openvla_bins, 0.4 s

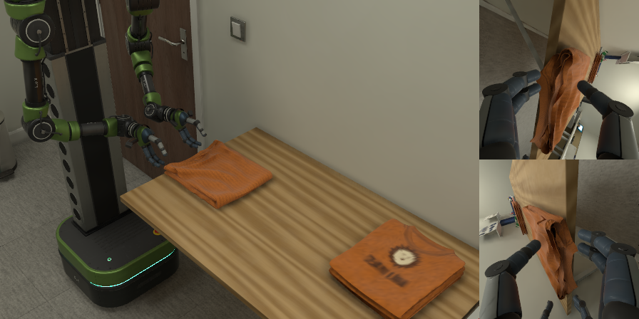R -301 -6 2241, 64 74 -20, -36 52 78, 55, tips 0 -37 146, 12 36 147, -12 36 147. L -162 -84 2350, 72 68 -11, 41 -55 -73, 55, tips 0 37 146, 12 -36 147, -12 -36 147. Base. Camera 2109, 0 -82 -58

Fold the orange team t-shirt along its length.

134 137 142 121 133 120 113 128 128 128 128 128 128 128 128 128 131 139 139 121 130 116 113 128 128 128 128 128 128 128 128 128 128 128 128
